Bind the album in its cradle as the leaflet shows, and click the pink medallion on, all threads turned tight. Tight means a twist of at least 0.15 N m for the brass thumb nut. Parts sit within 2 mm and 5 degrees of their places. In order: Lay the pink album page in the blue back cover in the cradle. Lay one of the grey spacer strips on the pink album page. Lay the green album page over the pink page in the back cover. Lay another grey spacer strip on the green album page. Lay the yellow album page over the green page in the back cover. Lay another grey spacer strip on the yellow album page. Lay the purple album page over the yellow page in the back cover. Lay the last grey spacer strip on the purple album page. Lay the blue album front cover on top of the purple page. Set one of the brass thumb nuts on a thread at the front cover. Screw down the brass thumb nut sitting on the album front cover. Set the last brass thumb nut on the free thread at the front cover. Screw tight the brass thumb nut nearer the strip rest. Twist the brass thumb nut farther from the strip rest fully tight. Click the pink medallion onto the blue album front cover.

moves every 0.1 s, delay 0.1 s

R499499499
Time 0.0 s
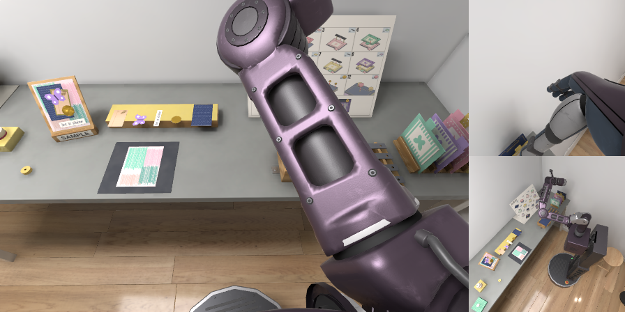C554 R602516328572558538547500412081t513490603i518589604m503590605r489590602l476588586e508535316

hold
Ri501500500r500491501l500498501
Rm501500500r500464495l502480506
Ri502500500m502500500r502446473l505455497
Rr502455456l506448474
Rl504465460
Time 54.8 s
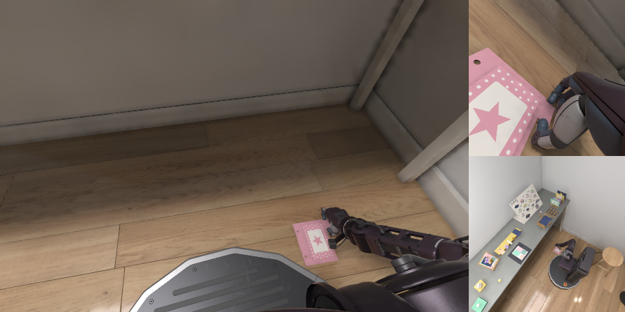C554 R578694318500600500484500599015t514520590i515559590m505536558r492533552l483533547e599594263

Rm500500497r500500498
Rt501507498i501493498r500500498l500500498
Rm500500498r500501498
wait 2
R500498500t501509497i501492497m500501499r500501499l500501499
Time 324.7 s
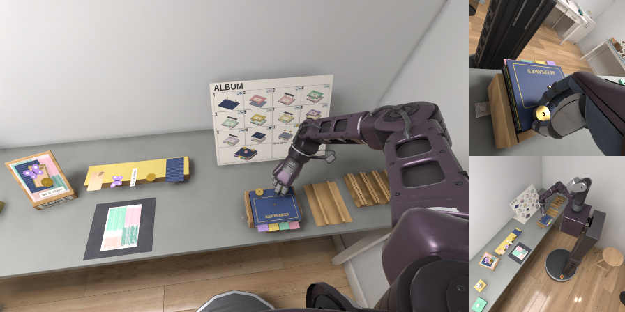C554 R540661335499600500434500425020t513523605i520555606m505555606r492533555l482533550e572571311

R500500497500552500500t501513496i499497499m500495498r500500497
R499500497500557500500t503514496i499496499m500495498l501500498
R497499498500559501500t506515495i499495498m500493497r500500498l501500498
R497499498500560501500t509517495i499494498m500491497r500500498l500500498
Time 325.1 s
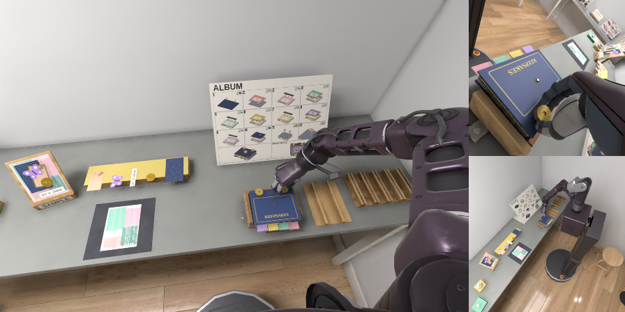C554 R539661335500600501403501477017t507525604i520554605m505555605r492533553l483533548e583568305

R496499499500561501500t511520494i499493498m500490496r500500498l500500498
R496498500500560501500t511520493r500500498l500500498
R497499499500546501500t512518494i498494498m499492497r500500498
R498499497500524500500t514520493i498494498m499492496r500500498l500501498
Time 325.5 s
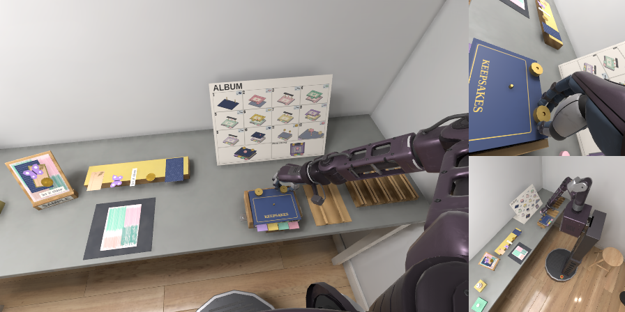C554 R539661335500600501418499558015t506525604i520552605m506553605r492533551l482533546e589563300

Rt516520493
Ri498493497r499501498
Rt515519493i498492497l500501499
Rt508510498i499496499m500496499r500501500
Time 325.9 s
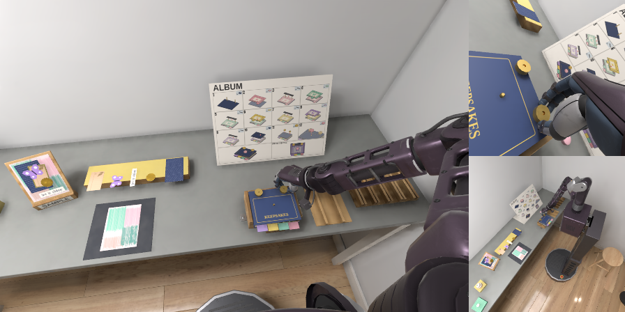C554 R539661335500600501432499573015t507526603i520553605m505553604r492533549l482534544e590563300

Rt499500500i500499500m500499500r501499501l500500501
Rt500498500i500502500m500502500l500499501
Rt500496500i500504500m500504500
Rt502496500i500505500m500504500
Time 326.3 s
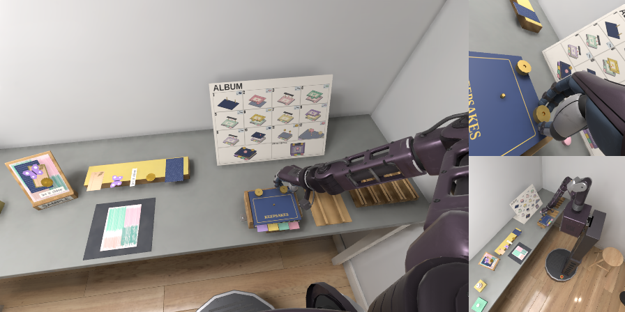C554 R539661335500600501432499573017t505524604i520554605m505554605r492533549l482534544e590563300

Ri500502500m500503500
R499500500
hold
R499499500500489500500t502499500i500501500r499500502l500500501
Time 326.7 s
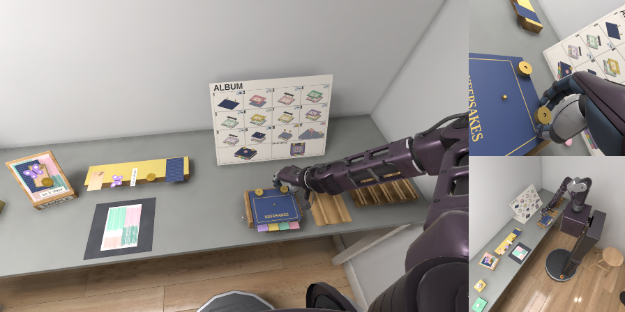C554 R539661335500600501432499573025t506520604i520557605m505558605r493533549l482533544e590563300

R500498500500469500500
R500498499500453500500
R501499499500447499500t501500500l500500501
R501500499500446499500t505504501i500492501m500496500r500501505l501499505
